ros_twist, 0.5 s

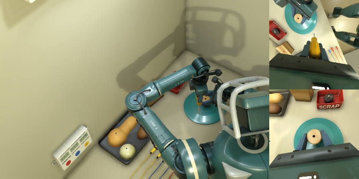R 502 -26 66, 41 58 -70, 81 -58 0, 45. L 407 45 241, 0 0 -100, -99 16 0, 27. Base. Camera -491 410 1552, 62 -6 -78, -23 -97 -11

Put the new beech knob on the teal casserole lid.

right_twist: {linear: {x: 0.002, y: 0.002, z: -0.020}, angular: {x: 0.01, y: 0.00, z: 0.00}}
right_gripper: {position: 0.038}
left_twist: {linear: {x: 0.000, y: 0.000, z: 0.000}, angular: {x: 0.00, y: 0.00, z: 0.00}}
left_gripper: {position: 0.000}
cmd_vel: {linear: {x: 0.000, y: 0.000}, angular: {z: 0.000}}
